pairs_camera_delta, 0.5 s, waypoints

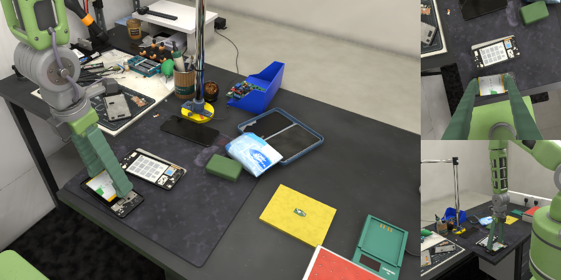R -237 87 771, 8 66 75, 80 41 -45, 78. Camera 1387, 2 -74 -67

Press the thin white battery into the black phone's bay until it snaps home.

position x=-2 y=+13 z=+10 grip=+10
